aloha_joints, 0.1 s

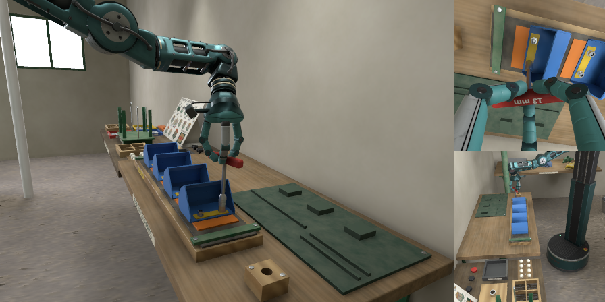R joints 33 57 31 -37 -104 -69, 491 -347 1041, 0 0 -100, 85 53 0, 18, tips 0 -12 149, 12 7 149, -22 13 153. Torso joints 841. Base. Camera -139 -617 1242, 90 36 -26, 39 -92 4
[0.582, 0.988, 0.544, -0.647, -1.817, -1.207, 0.12, 0.000, -0.012, 0.149, 0.012, 0.007, 0.149, -0.022, 0.013, 0.153, 0.841, 0.000, 0.000, 0.000]

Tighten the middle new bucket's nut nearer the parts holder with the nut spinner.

[0.582, 0.986, 0.548, -0.649, -1.813, -1.215, 0.02, -0.001, -0.012, 0.149, 0.001, 0.008, 0.144, 0.000, 0.003, 0.142, 0.841, 0.000, 0.000, 0.000]
